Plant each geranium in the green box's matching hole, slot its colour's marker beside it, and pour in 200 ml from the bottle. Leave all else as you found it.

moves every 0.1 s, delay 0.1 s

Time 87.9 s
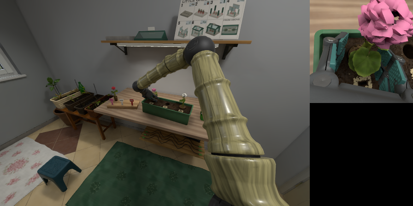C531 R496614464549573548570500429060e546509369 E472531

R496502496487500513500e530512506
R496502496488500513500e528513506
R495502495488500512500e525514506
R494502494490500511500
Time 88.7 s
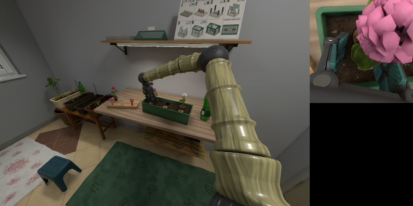C531 R491614459523595523570500429060e564517373 E472531

R498498497
hold
hold
R496489496
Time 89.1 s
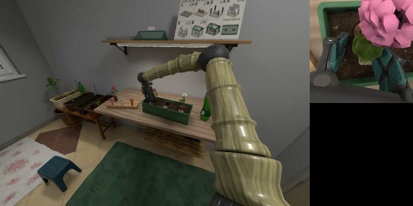C531 R490614458523595522570500429060e564516372 E472531

R492479493
R491474492501498499500e499489493
R492474492502495498500e500489493
R490468494504490496500e498483489
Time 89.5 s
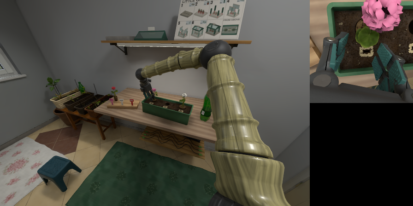C531 R488606456523594523571500430060e564513371 E472531

R486460494506487495500e496478487
R481459495507485494500e494479487
R479463499508485494500e492482488
R476472506508485495500
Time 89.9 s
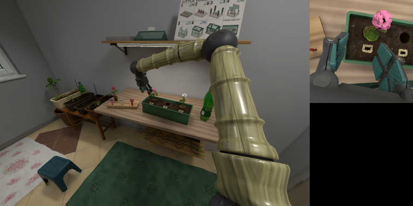C531 R481589454524589538584500446060e562504365 E472531

R472481513508484496497
R468490519508484497497
R466498522508484497500e480506506
R467504524508484498500e482510508
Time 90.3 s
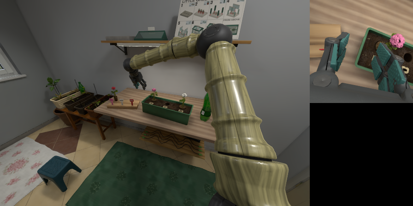C531 R468581460518583553595500468057e555501363 E472531

R467510524508483499500e484512509
R467512524508483499500e486514510
R468515524508483500500e487515511
R469517522508483500500e490516510
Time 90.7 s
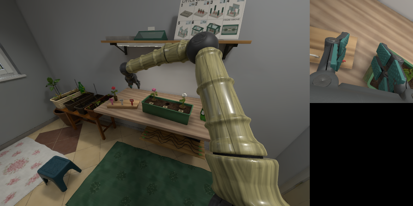C531 R453585470505576565600499493057e547506367 E472531

R471518520508482501500e493517510
R474517518508482502500e497516510
R476516515507483502500e499516510
R477517512507483502500e501518511
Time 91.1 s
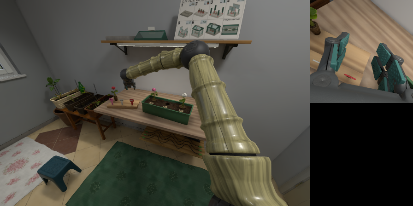C531 R441593478487568572598500519057e543513372 E472531

R477518511506482502500
R479517510506482503500
R480517508506482504500
R480516506506483504500
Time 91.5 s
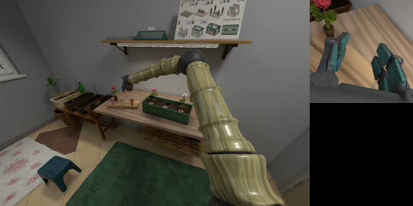C531 R431600483465561572590499544057e543521376 E472531

R481516505505483504500e505524511
R481516505505482504500
R483517506505482505500
R482517505504482505500
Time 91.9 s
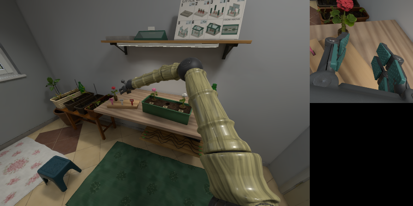C531 R422607485444553564575500566057e543529380 E472531

R481517505504483505500
R480514505504483505500
R482515505503484505500
R484511504503487504500
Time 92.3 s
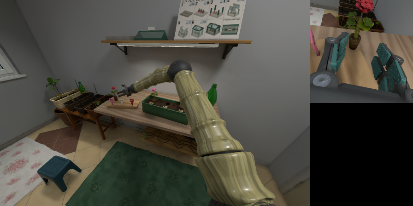C531 R413614487425545549555500583057e531532380 E472531

R489510504502491503500
R494505503501495502500
hold
R498500498
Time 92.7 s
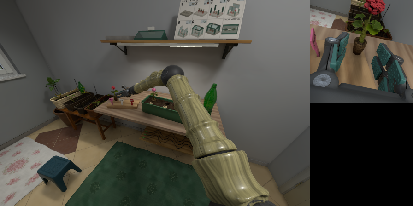C531 R409617488418541541545500589057e523538381 E472531

hold
R500500500
R501499501e491494496
Re483490493
